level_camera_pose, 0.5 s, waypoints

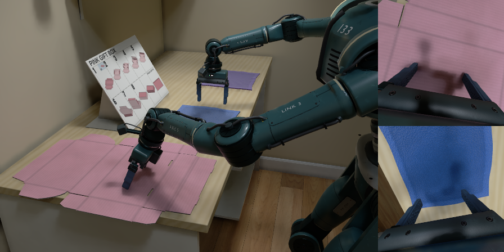R 81 578 1419, -2 100 -4, -95 -1 31, 96. L -173 623 959, -40 91 13, 30 0 95, 110. Base. Camera 1441, -1 44 90, 100 2 0
R520644605498600496405499531096 L457656490460591513530500595110 B500500500

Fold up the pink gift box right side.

R528642587493598480405499531064 L467657486460591512530501595110
